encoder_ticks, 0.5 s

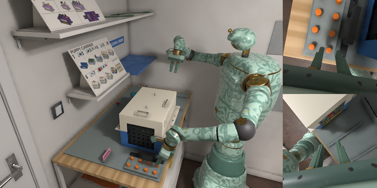R joints 87 43 -54 110 -140 137 143, 444 -182 1242, 16 19 -97, 77 -64 0, 31. L joints 70 61 -86 81 95 -59 21, 543 414 947, 35 -10 -93, -28 -96 -1, 31. Torso joints 422. Base. Camera 564 1175 1728, 8 -89 -45, -100 -8 -1
3037,2534,1434,3297,455,3607,3680,31,2847,2747,1066,2967,3127,1381,2283,31,422,0,0,2048

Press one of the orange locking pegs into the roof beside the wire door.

3037,2534,1434,3297,455,3607,3680,31,2815,2722,1066,2925,3113,1422,2255,31,422,0,0,2048
